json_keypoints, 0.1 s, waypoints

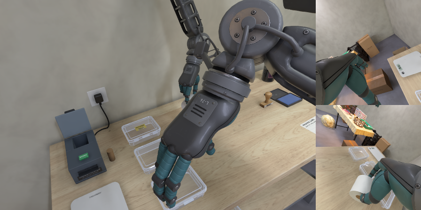R 95 -413 1033, 0 1 -100, 95 32 0, 32, tips 15 15 124, 15 78 125, 6 45 63, -10 43 56. L 454 -70 1218, 0 0 -100, -100 0 0, 96, tips 15 12 123, 21 -106 124, 4 -106 125, -13 -107 122. Base. Camera 608 90 1502, -46 -68 -57, -78 61 -10
{"right": {"points": [95.1, -414.3, 1153.3, 70.2, -420.8, 1033.3, 119.5, -404.3, 1033.4], "thumb": [15.0, 14.5, 124.3], "index": [14.7, 78.1, 125.5], "middle": [6.4, 44.8, 62.8], "ring": [-9.9, 42.5, 56.0]}, "left": {"points": [454.2, -70.5, 1337.8, 396.3, -70.5, 1217.7, 512.3, -70.5, 1217.8], "thumb": [15.0, 12.0, 123.1], "index": [21.1, -105.6, 124.2], "middle": [4.0, -106.2, 125.3], "ring": [-12.6, -106.9, 121.5]}, "base": [0.0, 0.0, 0.000]}

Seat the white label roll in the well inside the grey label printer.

{"right": {"points": [148.0, -436.4, 1154.3, 130.1, -440.3, 1034.2, 166.6, -430.8, 1034.4], "thumb": [16.0, 29.5, 122.2], "index": [16.2, 62.8, 123.4], "middle": [6.3, 44.3, 63.4], "ring": [-9.9, 42.1, 56.2]}, "base": [0.0, 0.1, 0.000]}
